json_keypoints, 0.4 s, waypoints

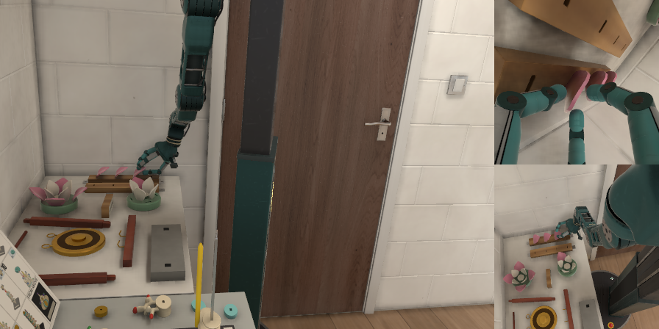R 353 -299 62, 76 22 -61, 58 17 79, 28, tips 0 -22 152, 19 11 152, -19 11 152. Base. Camera -198 1366 699, 8 -94 -33, -99 -11 7
{"arm": {"points": [262.1, -326.0, 135.6, 339.4, -303.2, 43.5, 367.3, -294.9, 81.4], "thumb": [0.0, -22.3, 152.2], "index": [19.2, 11.1, 152.1], "middle": [-19.2, 11.1, 152.4]}, "base": [0.0, 0.0, 0.000]}

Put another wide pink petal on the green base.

{"arm": {"points": [268.4, -323.1, 129.8, 345.8, -300.3, 38.0, 373.3, -292.1, 75.1], "thumb": [0.0, -21.3, 152.2], "index": [18.3, 10.5, 152.0], "middle": [-19.0, 11.6, 152.3]}}
